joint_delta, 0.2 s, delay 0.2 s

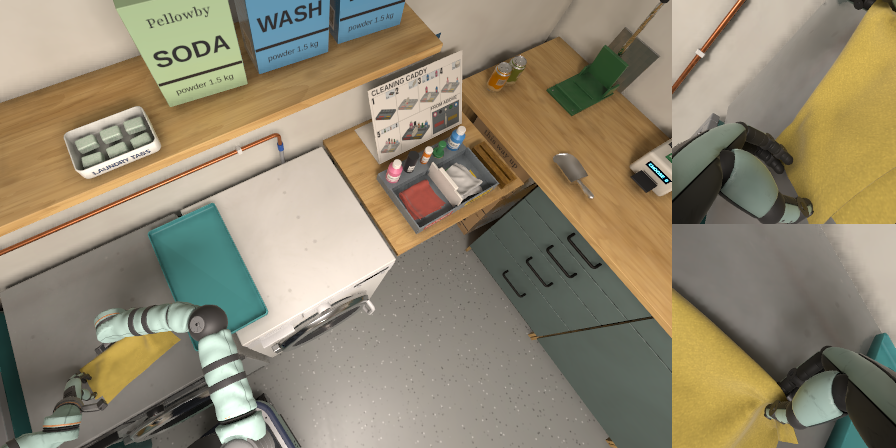R joints 97 39 -93 79 105 -83 89, 564 -104 27, -39 -8 -92, 92 -9 -38, 0, tips 13 32 105, 19 41 105, 3 41 105. L joints 103 49 -111 116 61 -71 131, 505 109 13, 3 0 -100, -100 -1 -3, 38, tips 12 -13 105, 18 -64 106, 3 -64 105. Torso joints 223. Base. Camera 116 -453 1234, 28 -27 -92, -60 -80 4

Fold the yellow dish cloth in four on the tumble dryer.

R500500500499501500499500t501513496i498491496m500497498 L495498499496492501501491t501493500i499505500m500504500 B500500500
